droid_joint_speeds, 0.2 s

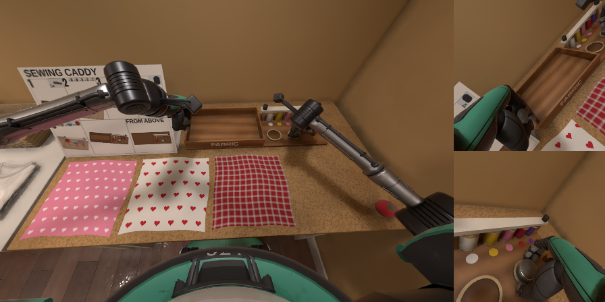R joints 32 44 -36 108 9 -93 88, 529 -298 836, 13 0 -99, 62 -78 8, 50, tips 15 14 124, 24 79 125, 6 79 125, -10 40 64, -21 39 59. L joints 75 56 -72 129 50 -76 57, 451 107 953, 0 0 -100, -96 26 0, 0, tips 21 -44 80, 17 -48 125, 6 -44 74, -10 -40 66, -22 -39 60. Torso joints 253. Base. Camera 126 -3 1295, 57 -2 -82, -4 -100 0

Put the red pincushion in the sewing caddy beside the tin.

[0.03, 0.01, 0.03, 0.04, 0.03, -0.06, -0.03, 0.48, 0.000, 0.000, 0.000, 0.000, 0.000, 0.000, 0.000, 0.000, 0.000, 0.000, 0.000, 0.000, 0.000, 0.000, 0.000, 0.00, 0.00, 0.00, 0.00, 0.00, 0.00, 0.00, 1.00, 0.000, 0.000, 0.000, 0.000, 0.000, 0.000, 0.000, 0.000, 0.000, 0.000, 0.000, 0.000, 0.000, 0.000, 0.000, 0.000, 0.000, 0.000, 0.00]
